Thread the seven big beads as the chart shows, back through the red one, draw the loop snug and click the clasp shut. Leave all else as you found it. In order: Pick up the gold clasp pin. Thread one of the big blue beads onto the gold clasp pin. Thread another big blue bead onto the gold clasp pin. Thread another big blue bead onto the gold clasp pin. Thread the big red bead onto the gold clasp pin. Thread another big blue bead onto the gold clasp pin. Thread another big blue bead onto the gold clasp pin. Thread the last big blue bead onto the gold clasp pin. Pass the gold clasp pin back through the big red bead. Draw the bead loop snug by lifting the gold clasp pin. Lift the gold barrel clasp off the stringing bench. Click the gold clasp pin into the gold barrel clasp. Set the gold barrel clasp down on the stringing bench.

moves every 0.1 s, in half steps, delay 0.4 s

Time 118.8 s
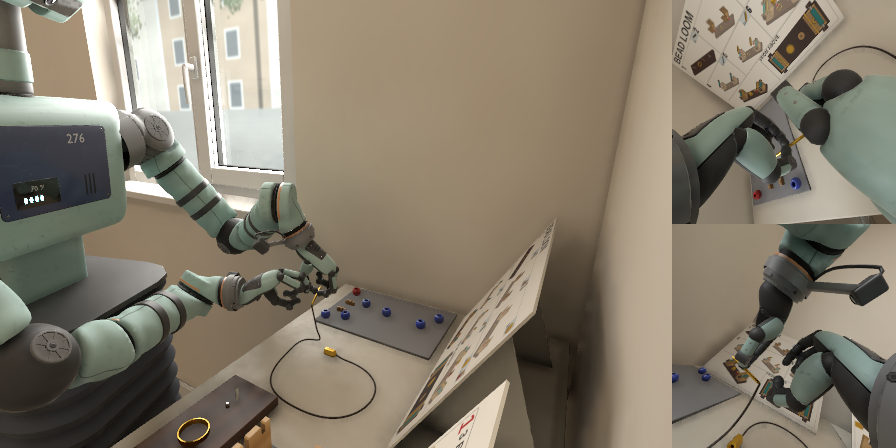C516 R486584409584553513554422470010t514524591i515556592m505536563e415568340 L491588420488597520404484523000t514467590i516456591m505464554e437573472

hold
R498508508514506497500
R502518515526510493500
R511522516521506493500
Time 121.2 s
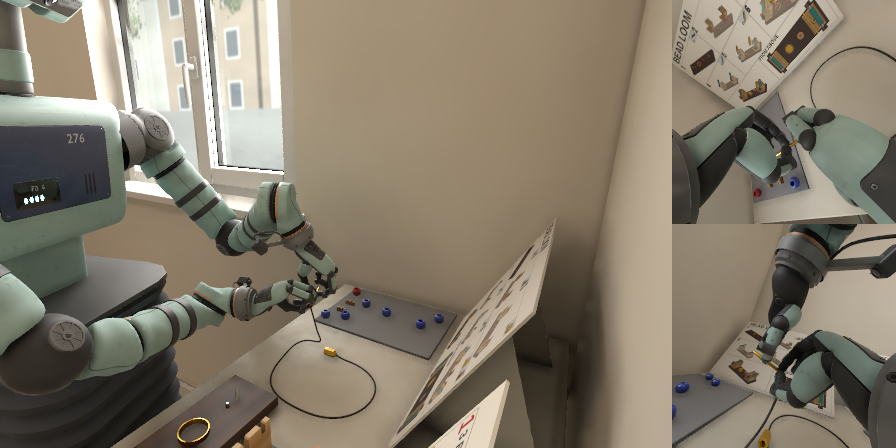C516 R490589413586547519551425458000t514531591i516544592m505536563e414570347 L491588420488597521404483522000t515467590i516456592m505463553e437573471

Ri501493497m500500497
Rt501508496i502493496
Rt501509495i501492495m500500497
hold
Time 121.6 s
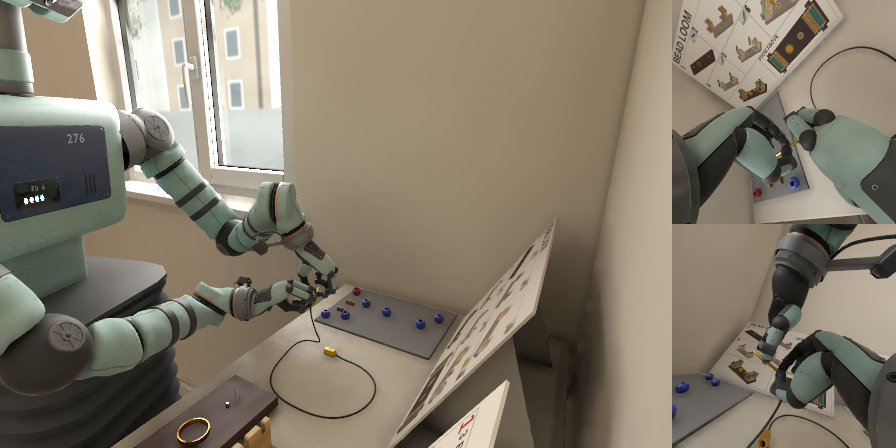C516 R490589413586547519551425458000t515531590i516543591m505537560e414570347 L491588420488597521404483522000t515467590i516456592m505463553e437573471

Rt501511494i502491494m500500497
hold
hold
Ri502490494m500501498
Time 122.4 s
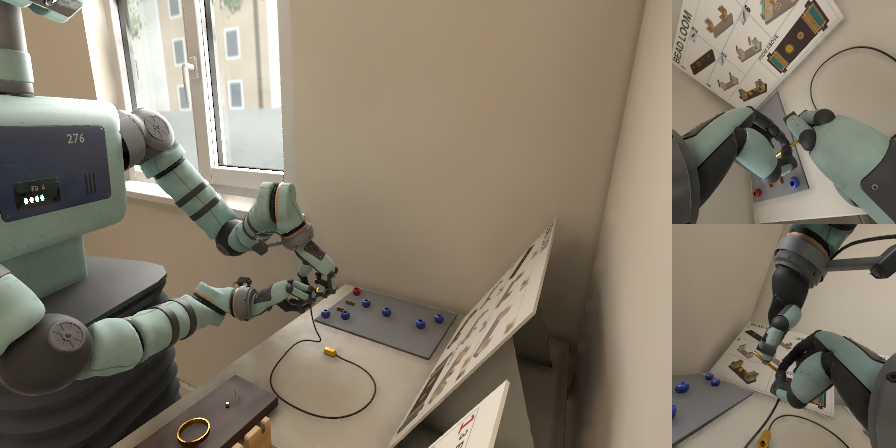C516 R490589413586547519551425458000t514532590i516543591m505537554e414570347 L491588420488597521404483522000t515467590i516456592m505463553e437573471

hold
hold
hold
hold
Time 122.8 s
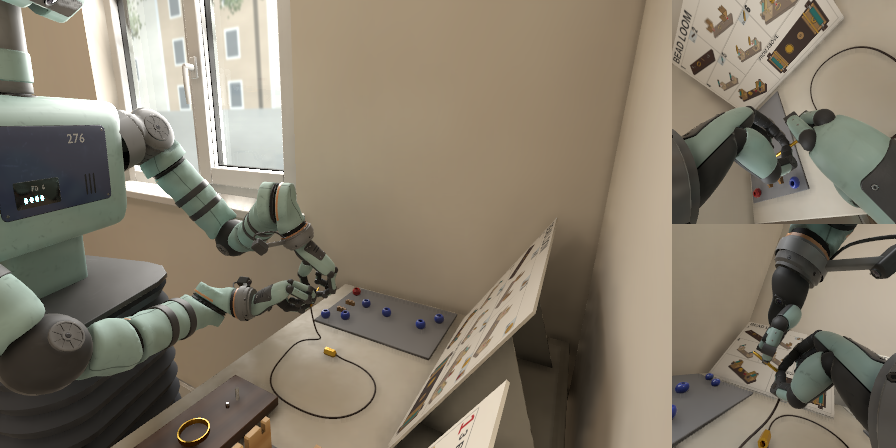C516 R490589413586547519551425458000t514531591i516543592m505538553e414570347 L491588420488597521404483522000t515467590i516456592m505463553e437573471

hold
hold
hold
hold
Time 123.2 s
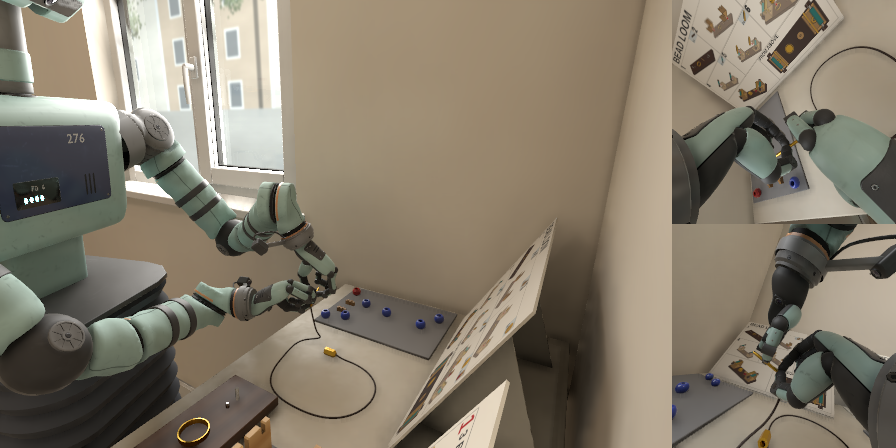C516 R490589413586547519551425458000t514531591i516543592m505538553e414570347 L491588420488597521404483522000t515467590i516456592m505463553e437573471

hold
hold
hold
hold
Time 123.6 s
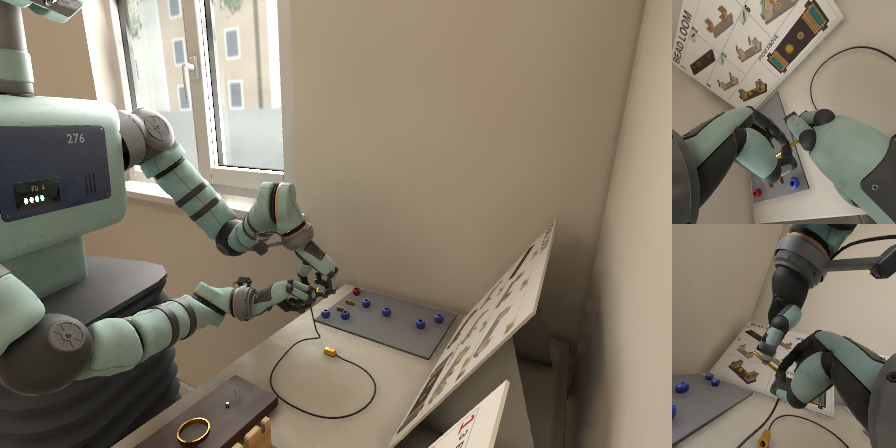C516 R490589413586547519551425458000t514531591i516543592m505538553e414570347 L491588420488597521404483522000t515467590i516456592m505463553e437573471

hold
hold
hold
Lt501491496i502510492
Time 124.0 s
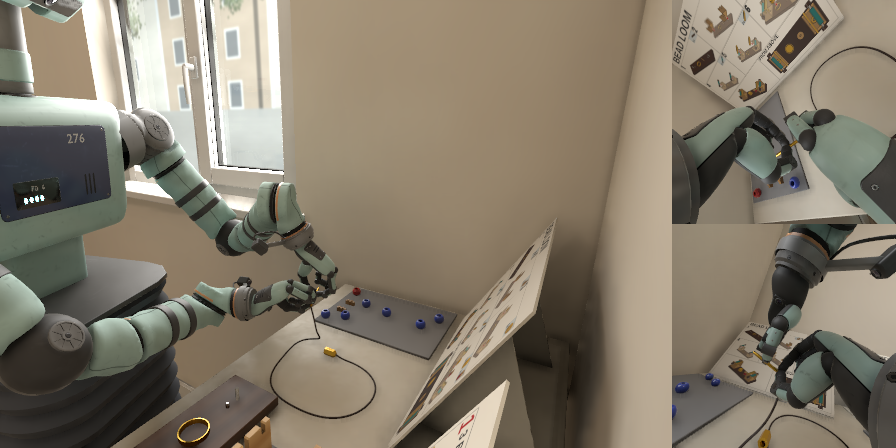C516 R490589413586547519551425458000t514531591i516543592m505538553e414570347 L491588420488597521404483522000t515467590i516456592m505463553e437573471

hold
hold
hold
hold
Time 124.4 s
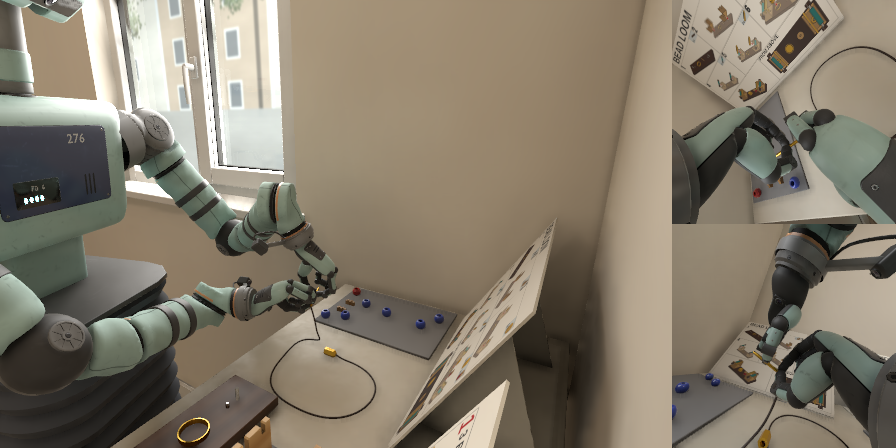C516 R490589413586547519551425458000t514531591i516543592m505538553e414570347 L491588420488597521404483522000t515467590i516456592m505463553e437573471

hold
hold
hold
hold
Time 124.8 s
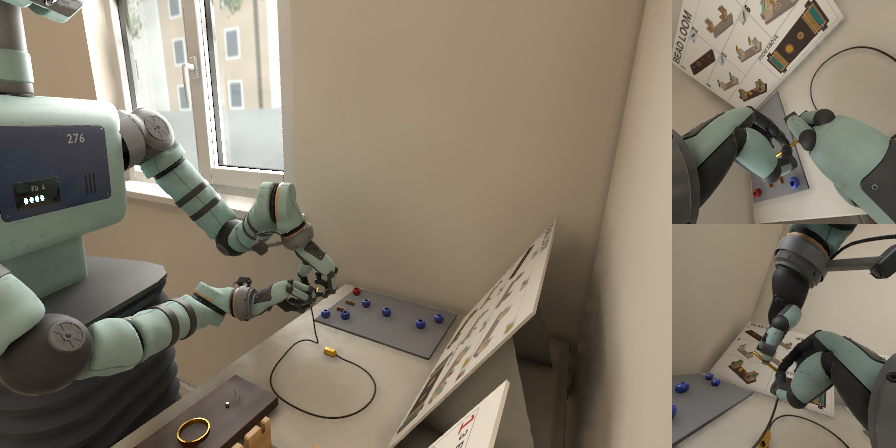C516 R490589413586547519551425458000t514531591i516543592m505538553e414570347 L491588420488597521404483522000t515467590i516456592m505463553e437573471

hold
hold
hold
Lt501495498i501506496
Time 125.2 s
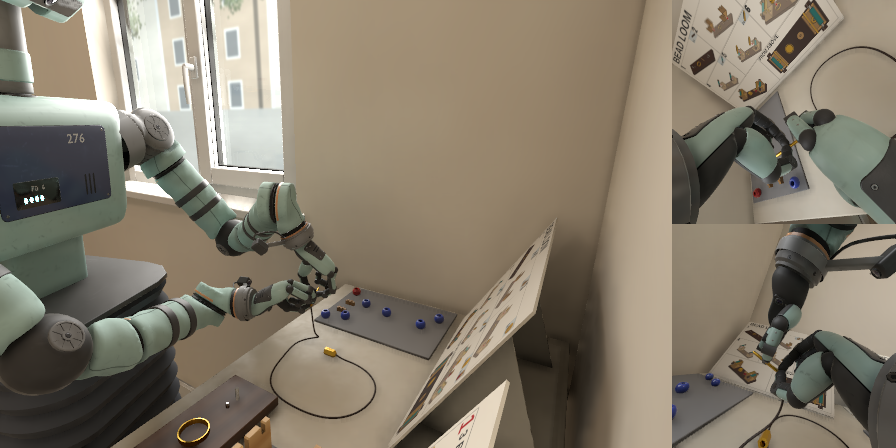C516 R490589413586547519551425458000t514532591i516543592m505538553e414570347 L491588420488597521404483522000t515467590i516456592m505463553e437573471

Lt500499500i500501500
Lt500501500i500499500
Lt500502500i500498500
Lt500503500i500497500
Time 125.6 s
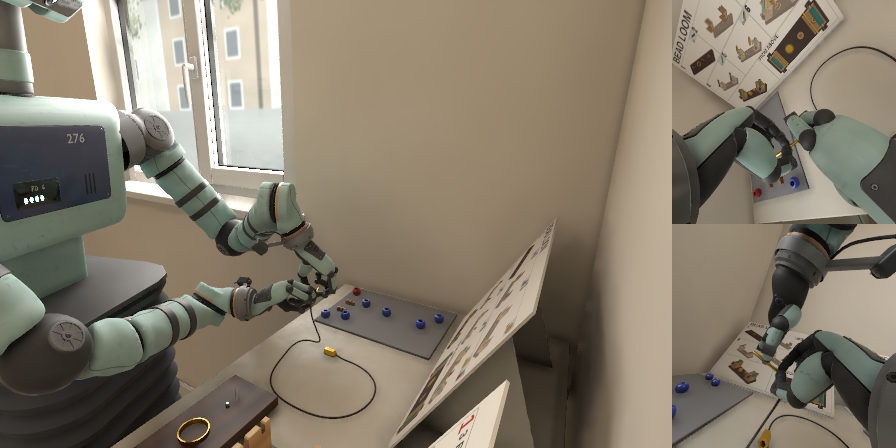C516 R490589413586547519551425458000t514532591i516543592m505538553e414570347 L491588420488597521404483522000t515467590i516456592m505463553e437573471

Lt500505500i500494500m500500502
Rt501508495i501493495m500500499 Lt499510501i498489500m500501505
Rt501505497i501496497 Lt499511501i498488500m500501506
Lm500500506
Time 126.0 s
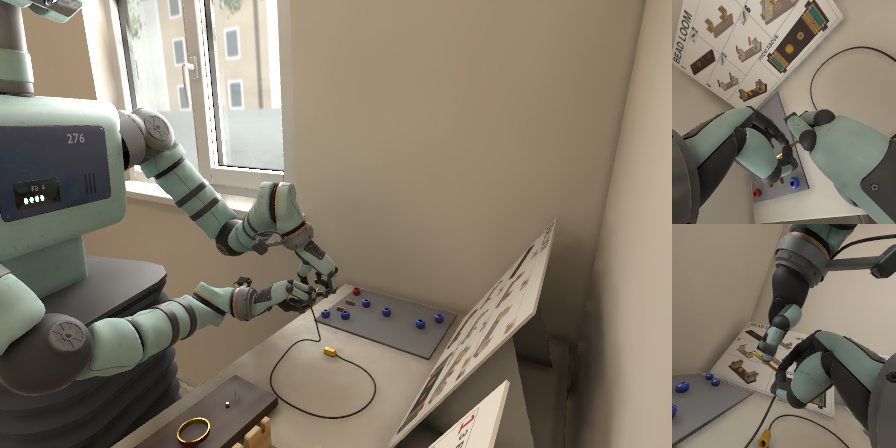C516 R490589413586547519551425458000t514532591i516543592m505538553e414570347 L491588420488597521404483522000t515469590i516454592m505463553e437573471

Lt500504499m500500504
Lt500501499
Lm500500501
L499494498m500500501
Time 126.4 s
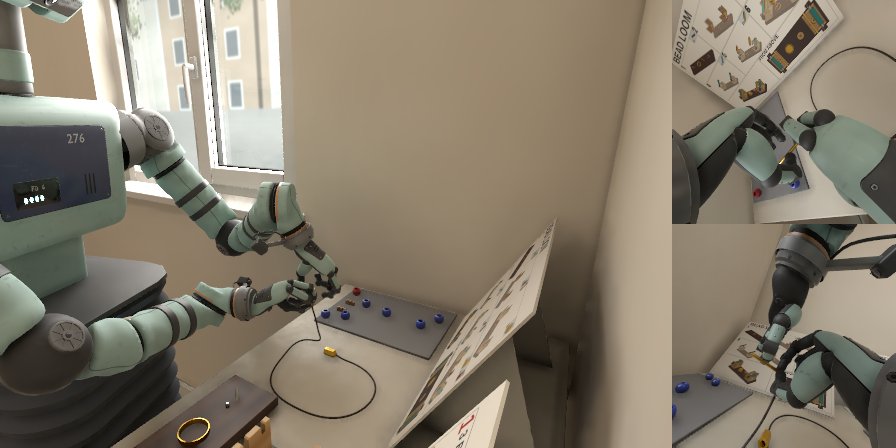C516 R490589413586547519551425458000t515532590i517543592m505538552e414570347 L491588420488597521404483522015t514480591i514442592m505464559e437573471

hold
L503488498
L514474501503500498500
L532480512506502494500
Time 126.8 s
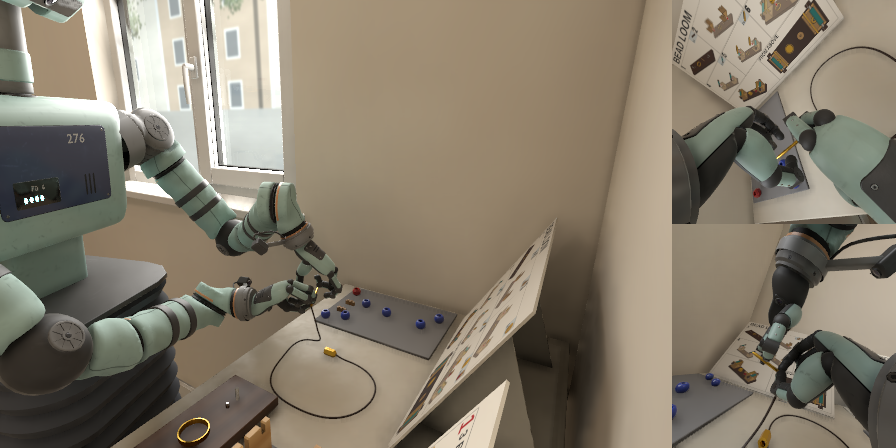C516 R490589413586547519551425458000t514532590i516543592m505538552e414570347 L491587420488597521404483522016t514481590i514440592m505464562e437573471

L551508529509504491500
R497498499505498502500 L561530544509506488500
R497498499514496501500e503498494 L567536550509506488500
R497500499522496502500 L566538548509506488500
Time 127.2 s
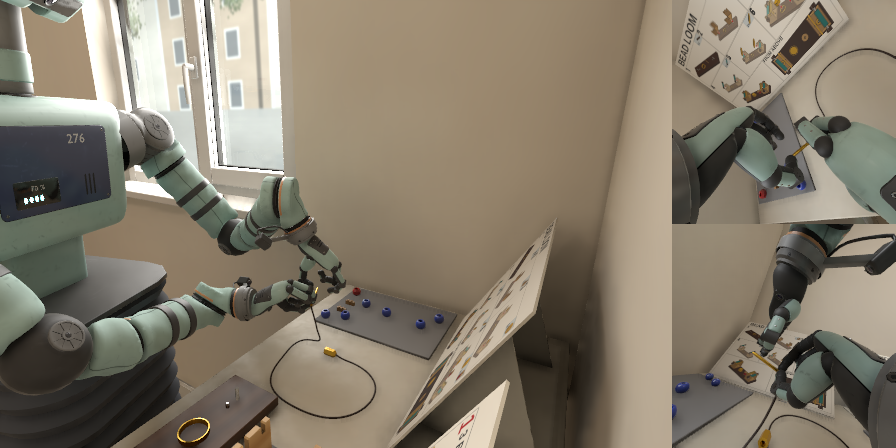C516 R490589413586547519551425458000t514532590i516543592m505538552e414570347 L493584420489597522404484522016t514481590i514440592m505464562e438572470

R497500499524496502500 L565538546510506485500
R496500497524494502500e488512495 L565536546510506485500
R498500497523494501500e481516495 L566536548511506487500
R499500498523494501500e478516498 L561536544511506487500
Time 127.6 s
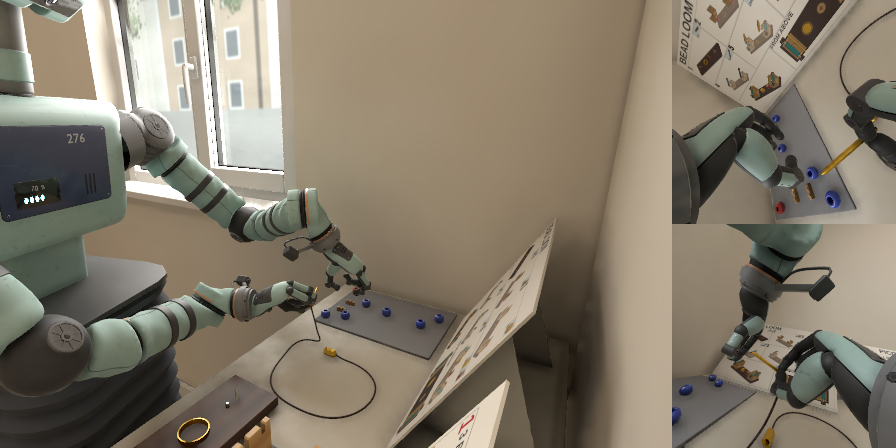C516 R490590414585546525552429452000t514532590i516543592m505538552e414570346 L509593431498595530404490525016t514481590i514440592m505464562e443565480

R497500499524494502500 L554530539509506488500
R497500499519496501500e482512501 L539522529506504490500
R497498499509498500500 L517510514
hold
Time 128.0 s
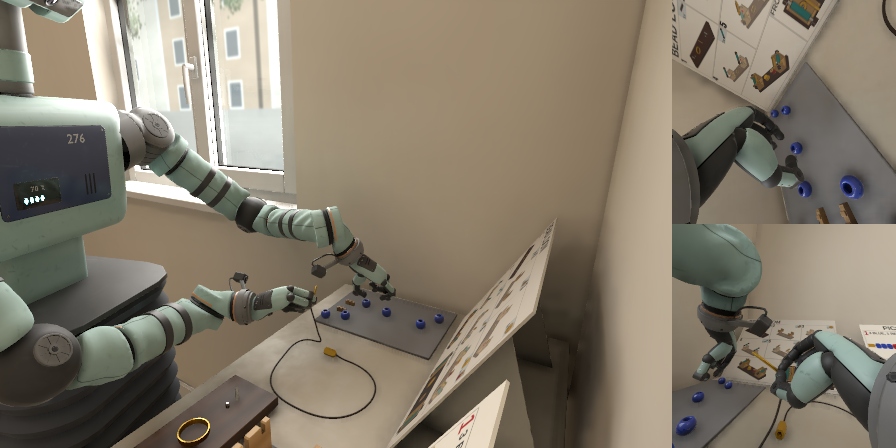C516 R490590414583541537556440443000t514532590i516543592m505538552e410573345 L524601441508592538404497529016t514481590i514440592m505464562e446561484

hold
hold
hold
hold
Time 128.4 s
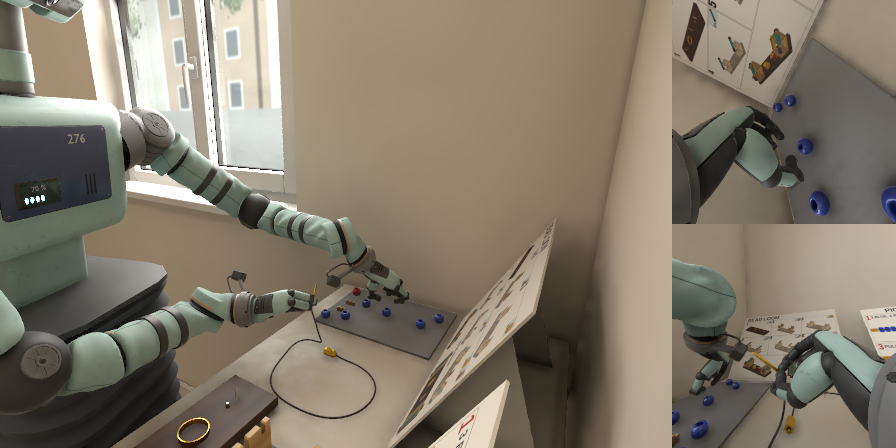C516 R490590414582539542557445439000t514532590i516543592m505538552e407574345 L530604445513591540405500530016t514481590i514440592m505464562e447560485

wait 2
L499516498t500499500i500502499
L499534498t500495499i501505498m500500499
L498534501t500498500i500502499m499500500
L498526501t501495499i501505499m500500498
L497512499t500501501i500499501m500500501
Lm500500501
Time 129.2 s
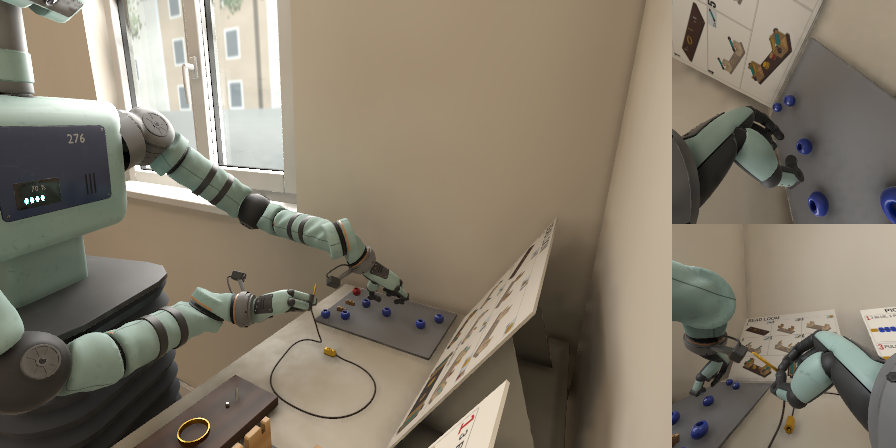C516 R490590414582539542557445439000t514532590i516543592m505538552e407574345 L530607445513591540405500530015t514480590i514441591m505464562e447560484

L497498499i500497501
Lt500501500i500499500
Lt500497500i500503500
Lt500495500i500505500
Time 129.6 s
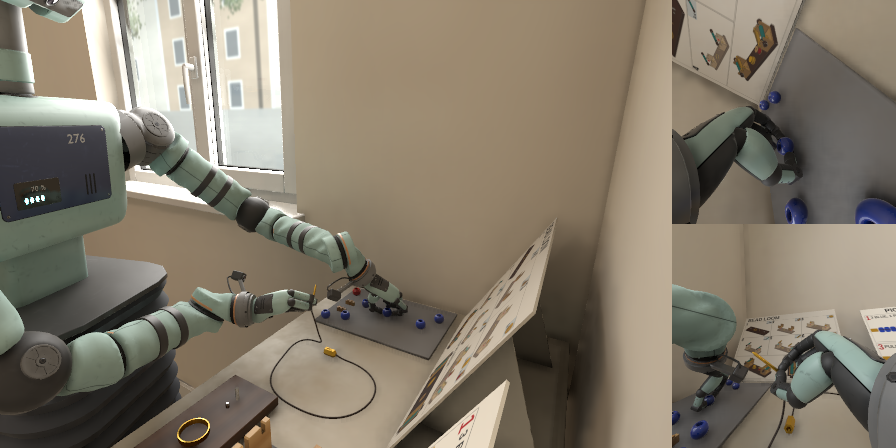C516 R490590414582539542557445439000t514532590i516543592m505538552e407574345 L530612445513591540405500530011t514478590i515444591m505464562e447561483

hold
Lt500501500i500501500
Lt500499499i500503499m500500499
Lt501496498i501505498m500500497
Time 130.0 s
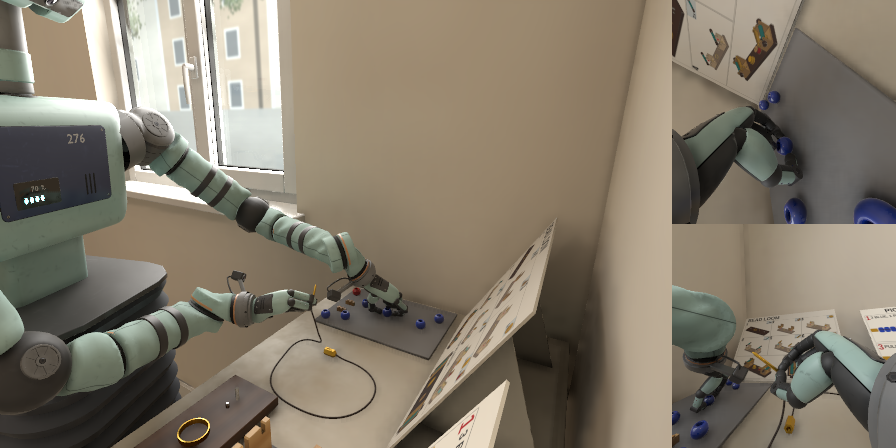C516 R490590414582539542557445439000t514532590i516543592m505538552e407574345 L530613445513591540405500530010t514477591i514445592m505464562e447561483

L497492499t501494497i501506497
L494470497m500500497
L485446494498500501500i501505498m500500497
L471440489487496505500t500497499i500503499
L455444486474490507500i500504499m500500497e485500527
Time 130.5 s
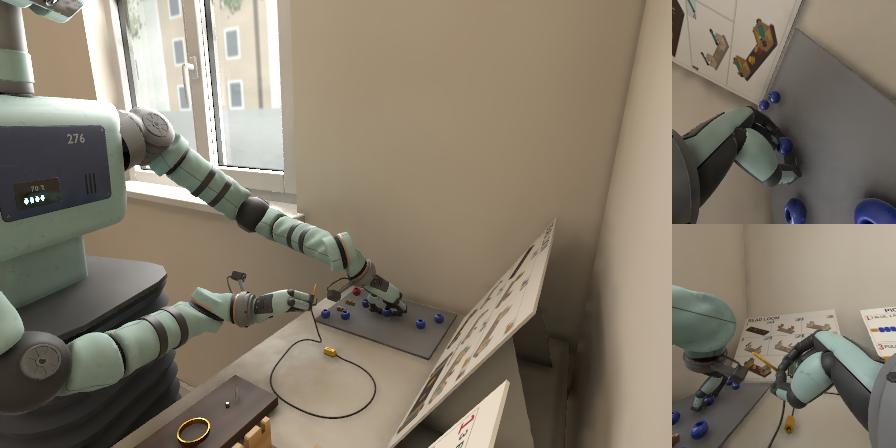C516 R490590414582539542557445439000t514532590i516543592m505538552e407574345 L530613445513591540405500530009t514476591i515446592m505464561e447561483

L446448482470488508500t501496499i501505499e480504530
L442452482468490509500t500495499i501505498m500500498
L439452481469490510500t500494498i501506497m500500498
L438452480469488510500
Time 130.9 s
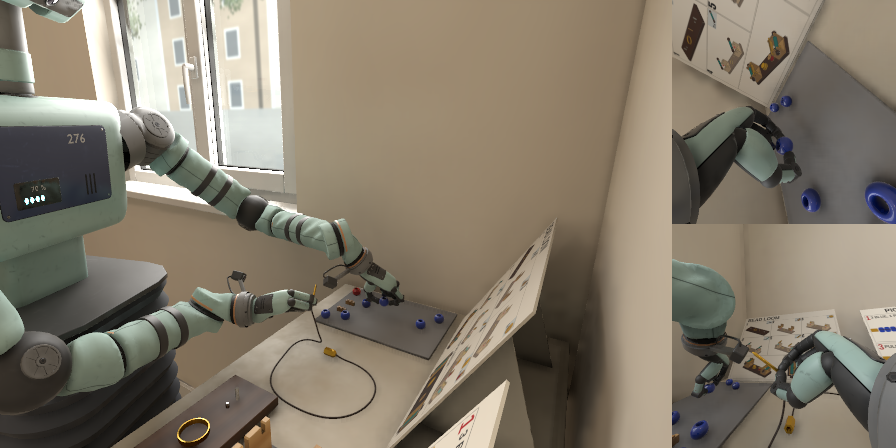C516 R490590414582539542557445439000t514532590i516543592m505538552e407574345 L527604444511593536404500529008t514476590i515446591m505464557e446561486

L438452480469488510500t501494498m500499498
L438452480469490510500
L438452480466490510500
L440456479466488510500
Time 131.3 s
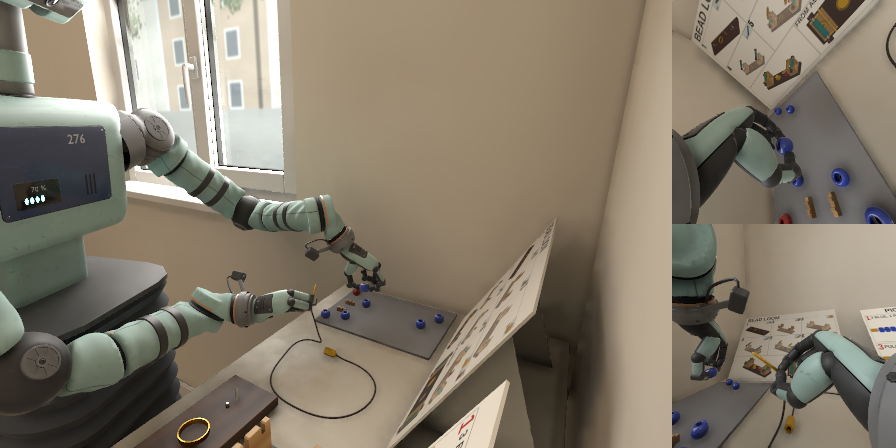C516 R490590414582539542557445439000t514532590i516543592m505538552e407575345 L515594440503599514402500522008t514476590i515446591m505464555e440563492

L443464477469488510500
L450474473469490510500
L465496467471490509500
L478514464474492507500t500495498i501505498
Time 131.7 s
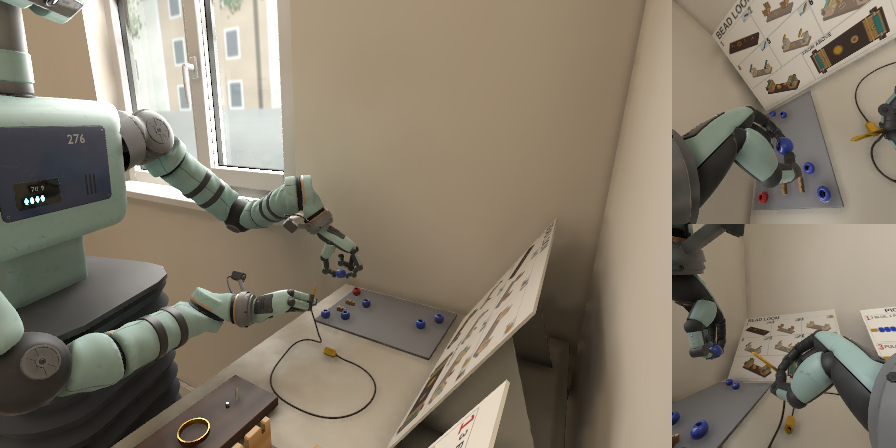C516 R490590414582539542557445439000t514532590i516543592m505538552e407575345 L500583435495599487401497513009t514476590i515447591m505463553e433566496

L488514475484496504500t500497499i500503499
Lt500498499i500502499m500500501
Lm500500502
hold
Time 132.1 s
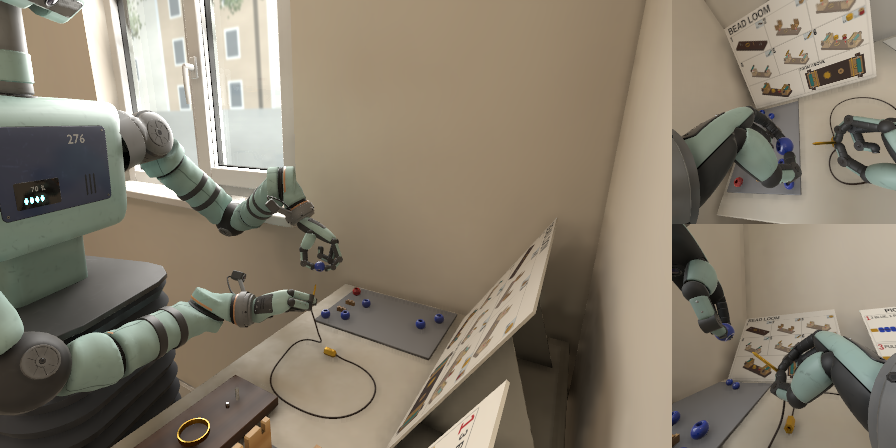C516 R490590414582539542557445439000t514532590i516543592m505538552e407575345 L491580428490593465401492506009t514476590i515447591m505463553e427570495

L499498498500500500500m500500502
L501504493497502504500
L501512486497506506500
L498516480
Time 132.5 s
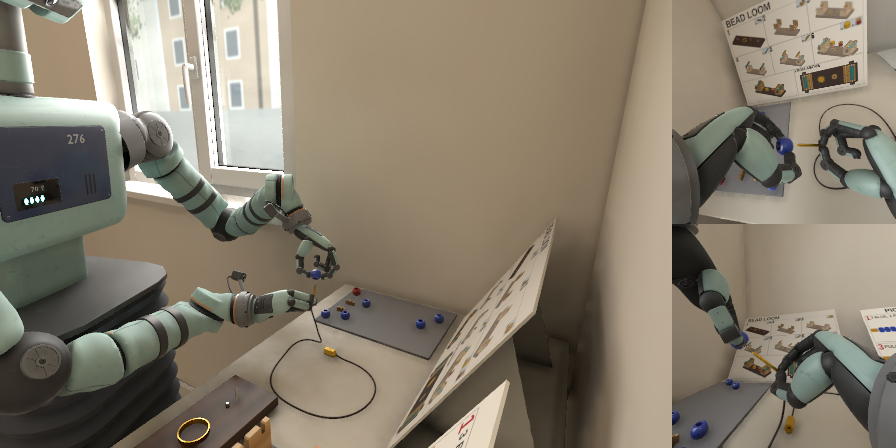C516 R490590414582539542557445439000t514532590i516543592m505538552e408575345 L490582425489591461401491506009t514476590i515446591m505463554e426571494

L495516475
L493518474
L494516476
L494510485
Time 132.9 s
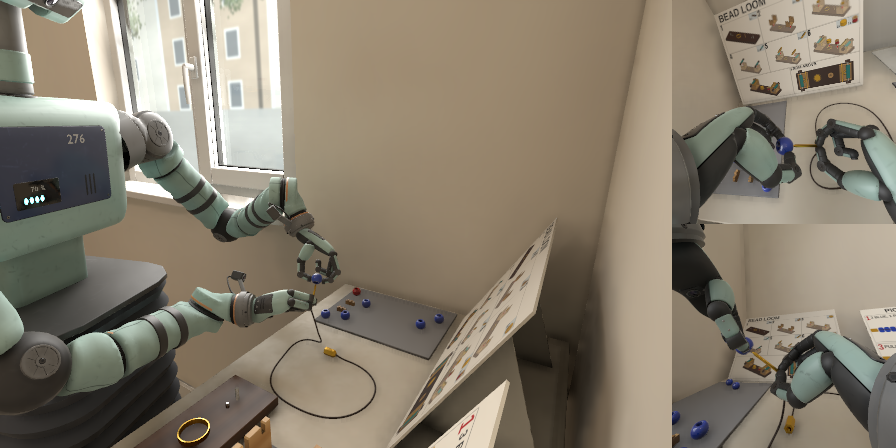C516 R490590414582539542557445439000t514532590i516543592m505538552e408575345 L490585423485590460401488509009t514476590i515446591m505463556e427572493

hold
Lt500497499i501504498
hold
Lm500500499
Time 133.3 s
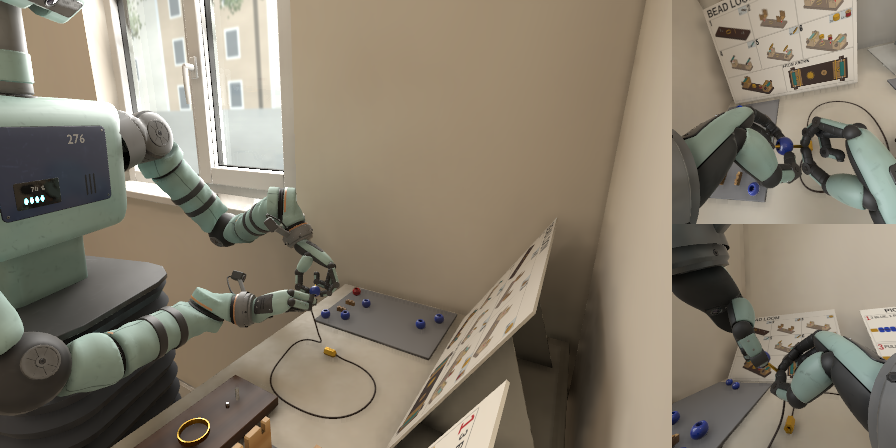C516 R490590414582539542557445439000t514532590i516543592m505538552e407575345 L489588419486590460401488509009t514476590i515446591m505463555e426574489

L498496497503500501500t500499500i500501500m500500499
L498496497508502498500t500501500i500499500m500500501
L499496498520504495500t500502500i500498500m500500501
L498494497532504496500t500502500i500498500
